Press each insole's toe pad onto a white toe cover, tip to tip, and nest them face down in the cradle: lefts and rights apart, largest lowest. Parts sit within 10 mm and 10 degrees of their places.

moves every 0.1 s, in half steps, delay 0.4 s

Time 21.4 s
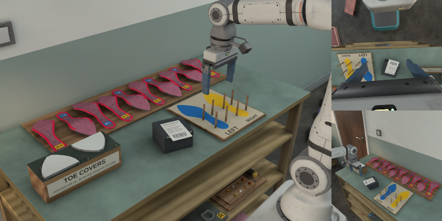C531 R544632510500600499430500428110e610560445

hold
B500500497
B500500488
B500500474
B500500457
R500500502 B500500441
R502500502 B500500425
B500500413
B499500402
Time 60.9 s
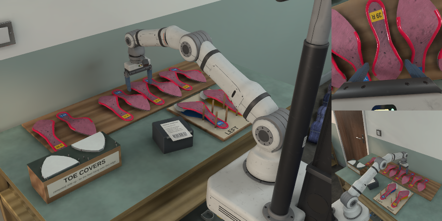C531 R474697635506600502417506444100e531619565

R502500498
hold
hold
hold
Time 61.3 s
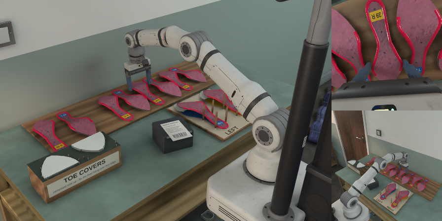C531 R474697635506600502417506444086e531619565

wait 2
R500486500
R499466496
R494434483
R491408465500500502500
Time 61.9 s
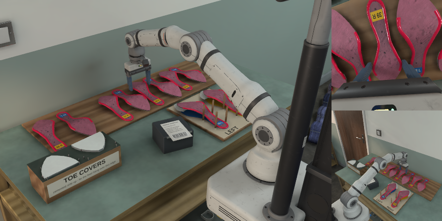C531 R474697634506600502417506444083e531619565

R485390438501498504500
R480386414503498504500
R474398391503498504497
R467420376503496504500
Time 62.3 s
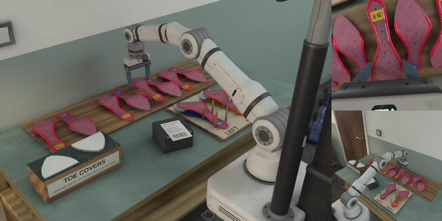C531 R473686631505600502417506444084e532613562

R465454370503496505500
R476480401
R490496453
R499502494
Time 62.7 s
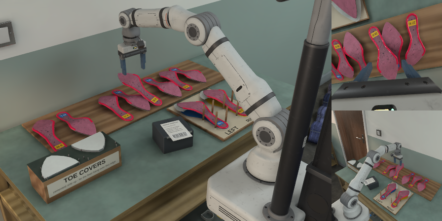C531 R468666611502600504418504443082e535594546

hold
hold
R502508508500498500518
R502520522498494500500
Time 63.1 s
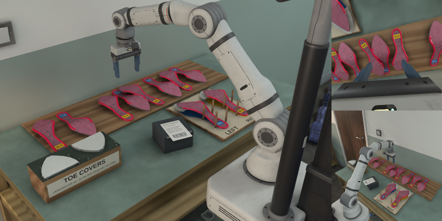C531 R465663598501600506419504442082e537587538

R504538542496490501500
R506554560494484501500
R508574580492478500500
R509584592492476500500
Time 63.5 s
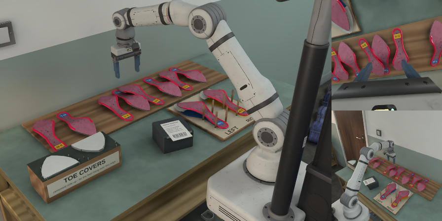C531 R465665600501600505420503441086e536588540

R510580590492478500500
R509566574494480501500
R506546550496486501500
R504528530498492500500
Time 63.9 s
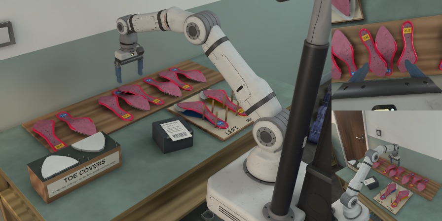C531 R466678615500600500429500430100e533601552

R501512514
hold
hold
hold
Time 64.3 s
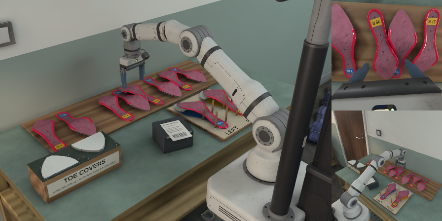C531 R468689626500600496436497423100e531613560

hold
R500524498500498500500
R498546498
R498544498
R498520500
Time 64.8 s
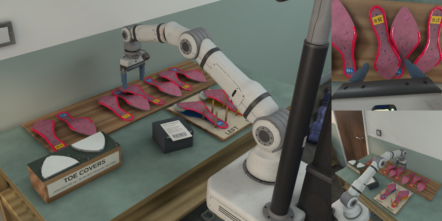C531 R468690627500600496436497423100e530615562

hold
R502500500
R502500500498500502482
hold
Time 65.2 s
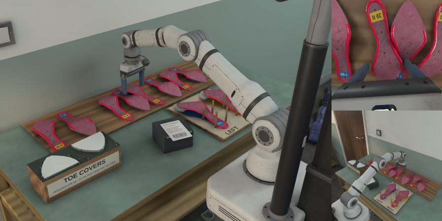C531 R467697627500600496437497422100e530617563

R500500500500500500500
hold
hold
hold
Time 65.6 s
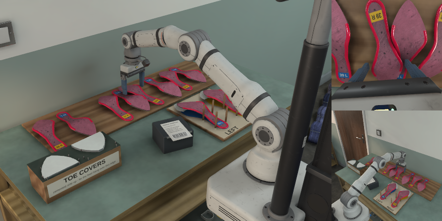C531 R468697627499600495437496422100e530617563

hold
hold
hold
hold
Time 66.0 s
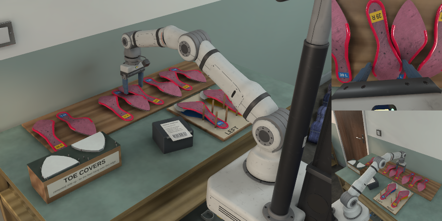C531 R467697627500600495437496422085e530617563

R503496504
R506488507
R506476507
R502462502
R500434498
R498408492
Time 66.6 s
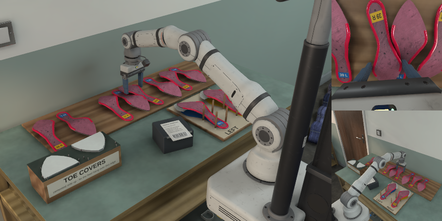C531 R468697627500600495437496422084e530617563

R495392476
R488394453500502502500
R482416424503502504500
R478442400503502504500
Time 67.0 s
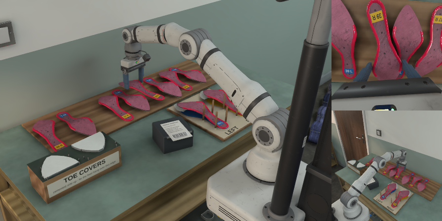C531 R468689628500600495437496422083e531615562

R474470383503504504500
R470490373503504505500
R471500367503504505500
R471498367503504505500
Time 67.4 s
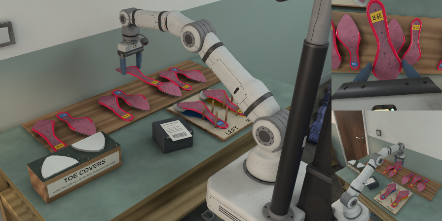C531 R466669619498600496437496423083e533604555

R469498370503504505500
R469498368505504505500
R471500367
R471498367503502504500
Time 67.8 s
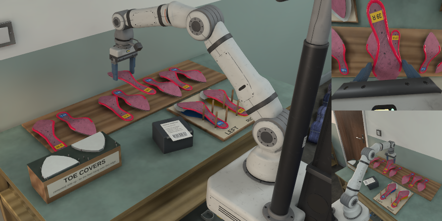C531 R460666594495600499435496424083e536588539

R469500370503504505500
R469498368503504505500
R469498368503504505500
R469500370503504505500
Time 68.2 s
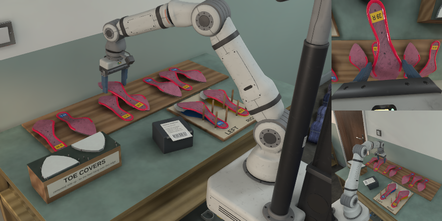C531 R454665567492600503433497426083e538580524

R471500367503504505500
R471498367503502505500
R469498368503502505500
R469498370503504504500
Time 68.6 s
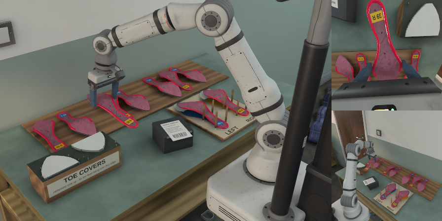C531 R447665537488599507431496428083e539575509

R469500368503504504500
R469502368505504505500
R471514369505504505500
R472528373503504505500
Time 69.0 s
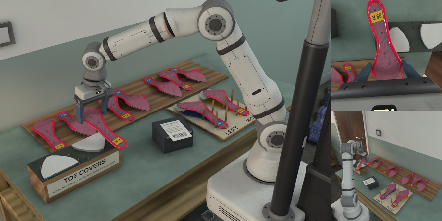C531 R441665510485598510429496430083e537576498

R473544389503502504500
R478552411503502504500
R485546438
R492532461
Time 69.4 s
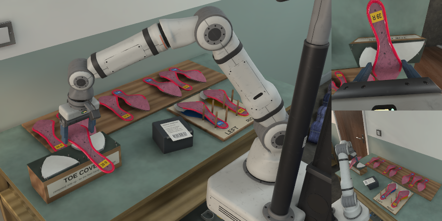C531 R436666487483598514427497432083e533578489

R496514482
R499504494
hold
hold
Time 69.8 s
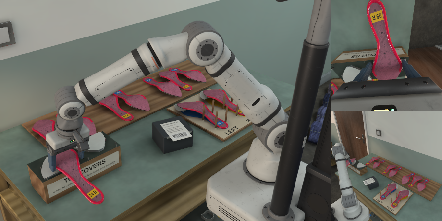C531 R431676467481597516426497433083e526585479

hold
R502512502500500502500
R504522501
R504530501
R500526500
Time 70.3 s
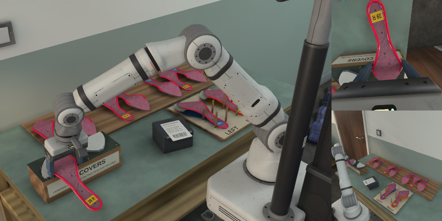C531 R431678465481597516426496433083e525586479

R500518502
hold
hold
R500474500
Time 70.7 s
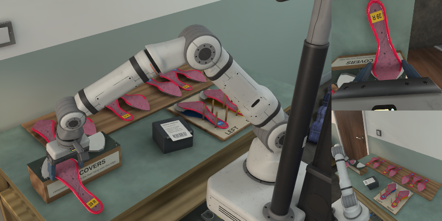C531 R431681465480597516426496433083e525586478

R500454500
R500458500
R500484500
hold
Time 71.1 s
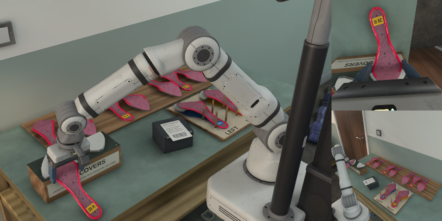C531 R431684466480597516426496433083e524587478

hold
R510482508
R519466521
R537450543498502498500
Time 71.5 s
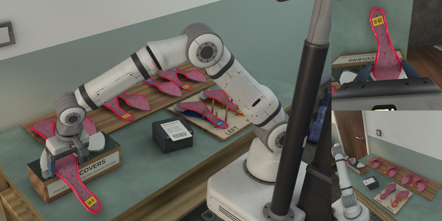C531 R431677466480597516426496433083e526585479

R556450562497502496500
R574464583497502495500
R587482597496502493500
R593496606494504493500
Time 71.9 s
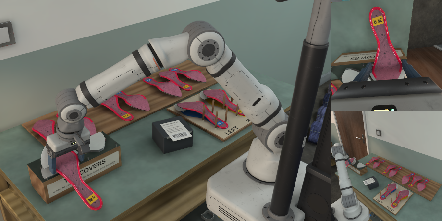C531 R433673468480597516426496433083e531581482

R593500607494504493500
R595500607494504493500
R593500606496502493500
R593500606496502493500
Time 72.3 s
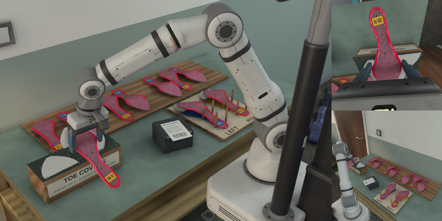C531 R449667486484598513425497434083e545571491

R593500606494504493500
R595500607494504493500
R593500607496504493500
R593500607496502493500
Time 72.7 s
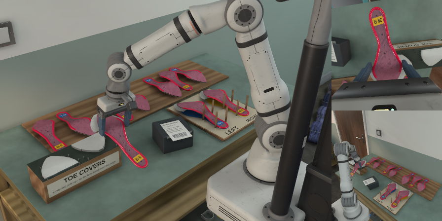C531 R465667505488599510423497436083e556566497

R593500607496502493500
R593500607494502493500
R593500607494504491500
R593500607496504491500
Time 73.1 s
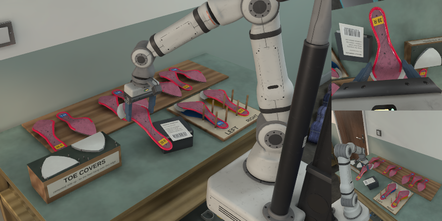C531 R487667529492600506422498438083e570562502

R593500607496504493500
R593498607496502493500
R594498609494502493500
R594500609494502493500
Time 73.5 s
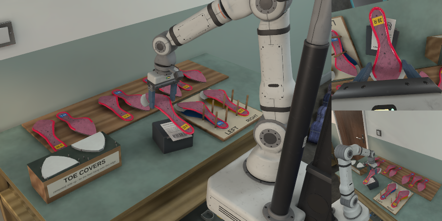C531 R506667550497600501421498439083e576562506

R594500609496504493500
R594500609496504493500
R594500609494502491500
R594500609494502491500
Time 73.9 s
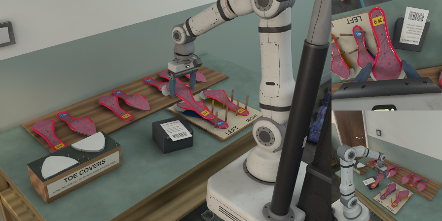C531 R525667571501600497419499441083e577562513

R591504606496502493500
R580520594497502495500
R567534578497502495500
R547536558
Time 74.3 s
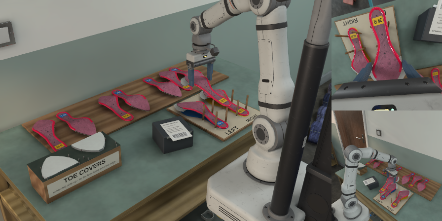C531 R544667593505600493418500442083e577565525

R528528537499500496500
R513516516
hold
R500500502
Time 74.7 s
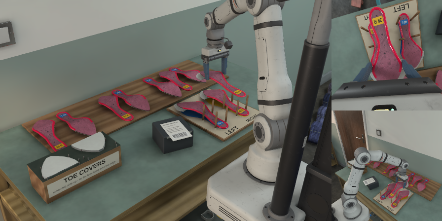C531 R558671609508599490417501444083e578569536

hold
R500502500
R500520500500502500500
R498540500498502500500
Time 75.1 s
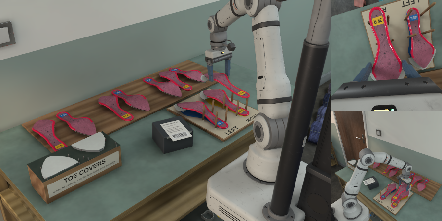C531 R562675613509599489417502444083e578572541

R498560502
R498568502
R500564500
R500554500
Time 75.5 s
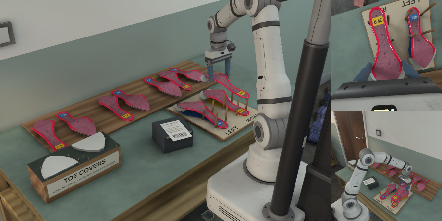C531 R562676613509599490417502444083e578572541

R500534500
R502516500500500500513
R500504500
hold
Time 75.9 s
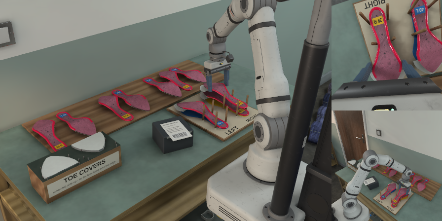C531 R561690614509599488417501444083e576577549

hold
hold
hold
R498482500
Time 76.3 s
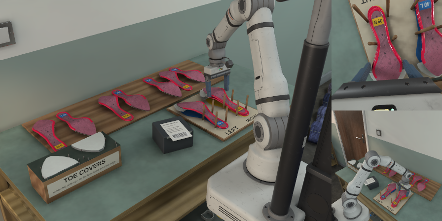C531 R562693614509599488417501444094e576577550

R493466504502500500500
R474448511504496501500
R449446521507492503504
R419460533509490504500
R396482542513488505500
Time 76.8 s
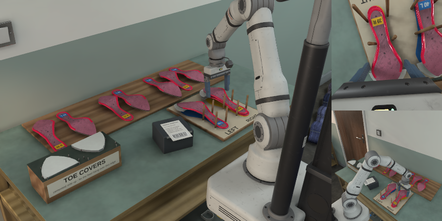C531 R561693614509599488417501444096e576577550

R377496550516484509500
R368500553517482511500
R366500556517484511500
R368506555517484511500
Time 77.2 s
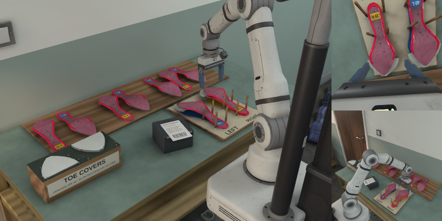C531 R549682619508600494420503440100e571577547

R383520548514486509500
R402534538512488510500
R432536528507492507500
R459528519505494505500
